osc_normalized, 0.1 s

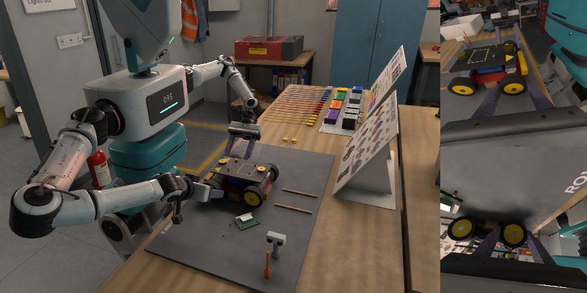R 302 -46 50, 1 81 -59, -100 1 0, 71. L 303 163 51, -1 -81 -59, -100 1 0, 70. Base. Camera 732 -789 658, -41 79 -46, 90 43 -5

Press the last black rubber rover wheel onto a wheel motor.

[-0.001, 0.011, -0.001, 0.000, 0.000, 0.000, 0.05, 0.000, -0.011, 0.000, 0.000, 0.000, 0.000, 0.06, 0.000, 0.000, 0.000]
